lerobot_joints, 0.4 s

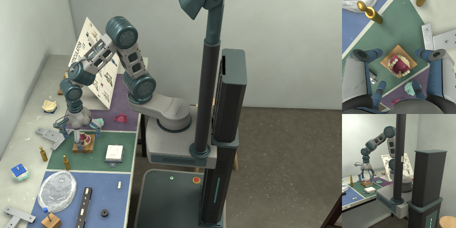R joints 17 -54 5 130 0 45 119, 448 122 65, -1 0 -100, 13 -99 0, 114, tips 0 -66 158, 66 0 157, 0 66 157, -66 0 157. Torso joints 584. Base. Camera -15 1115 1221, 6 -71 -70, -100 -10 2
{"j1.pos": 17.0, "j2.pos": -53.7, "j3.pos": 5.1, "j4.pos": 129.9, "j5.pos": 0.0, "j6.pos": 45.4, "j7.pos": 118.9, "grip.pos": 71, "thumb_x.pos": 0.0, "thumb_y.pos": -66.4, "thumb_z.pos": 157.7, "index_x.pos": 66.3, "index_y.pos": 0.0, "index_z.pos": 157.3, "middle_x.pos": 0.0, "middle_y.pos": 66.3, "middle_z.pos": 157.3, "ring_x.pos": -66.3, "ring_y.pos": 0.0, "ring_z.pos": 157.3, "t1.pos": 583.9, "forward.pos": 0.0, "left.pos": 0.0, "turn_left.pos": 0.0}

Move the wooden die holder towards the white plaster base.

{"j1.pos": 19.4, "j2.pos": -57.0, "j3.pos": 12.7, "j4.pos": 130.7, "j5.pos": 0.1, "j6.pos": 36.9, "j7.pos": 119.8, "grip.pos": 71, "thumb_x.pos": 0.0, "thumb_y.pos": -66.6, "thumb_z.pos": 156.8, "index_x.pos": 66.7, "index_y.pos": 0.0, "index_z.pos": 157.3, "middle_x.pos": 0.0, "middle_y.pos": 66.7, "middle_z.pos": 157.3, "ring_x.pos": -66.7, "ring_y.pos": 0.0, "ring_z.pos": 157.3, "t1.pos": 584.2, "forward.pos": -0.1, "left.pos": 0.0, "turn_left.pos": 0.0}
